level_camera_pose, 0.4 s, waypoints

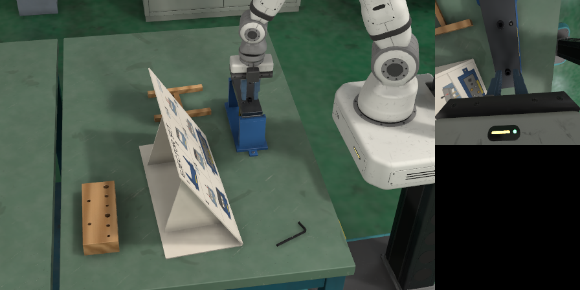R 101 1204 1590, 0 100 4, 100 -1 10, 22. Base. Camera 2195, 1 66 75, 100 -1 0
R525801647500600504600499510022 B500500500

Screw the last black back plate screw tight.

R525801647500600500600500510022
